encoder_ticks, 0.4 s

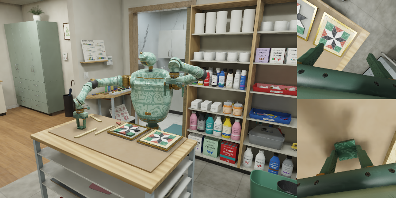R joints 97 59 -110 74 120 -84 41, 518 -461 911, 0 0 -100, 5 100 0, 48. L joints 126 48 -94 89 162 -137 96, 481 285 1218, 0 1 -100, 0 100 1, 110. Torso joints 341. Base. Camera 1872 508 1555, -93 -27 -26, -28 96 0
3151,2722,795,2886,3416,1091,2512,48,3480,2590,975,3063,3887,485,3137,110,341,0,0,2048

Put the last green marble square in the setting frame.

3177,2732,799,2904,3429,1057,2532,38,3481,2591,976,3064,3887,485,3138,110,341,0,0,2048
